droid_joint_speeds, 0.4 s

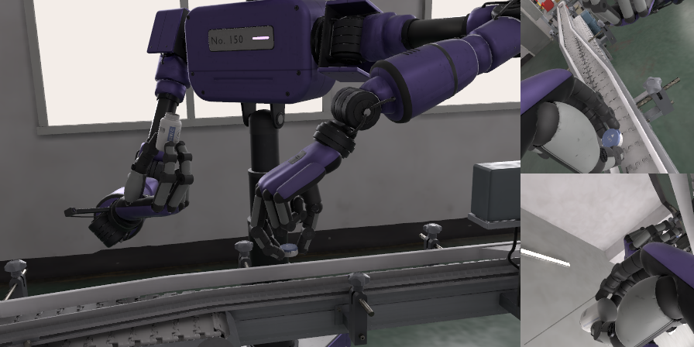R joints 26 -1 -36 69 142 -66 59, 659 158 1182, -16 30 94, 11 95 -29, 37, tips 24 50 218, 43 113 219, 10 114 220, -18 75 98, -39 74 89. L joints 107 79 -126 119 87 -35 -7, 606 469 971, -2 1 -100, -72 69 2, 29, tips 27 -53 217, 42 -108 219, 11 -108 219, -18 -75 98, -39 -74 89. Torso joints 584. Camera 1556 1073 1391, -79 -57 -22, -57 82 -3

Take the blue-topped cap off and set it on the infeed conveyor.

[0.00, 0.00, 0.00, 0.00, 0.00, 0.00, 0.00, 0.87, 0.000, 0.000, 0.000, 0.000, 0.000, 0.000, 0.000, 0.000, 0.000, 0.000, 0.000, 0.000, 0.000, 0.000, 0.000, -0.42, -0.10, 0.14, -0.14, -0.09, 0.22, -0.08, 0.91, 0.000, 0.000, 0.000, 0.000, 0.000, 0.000, 0.000, 0.000, 0.000, 0.000, 0.000, 0.000, 0.000, 0.000, 0.000, -0.001]
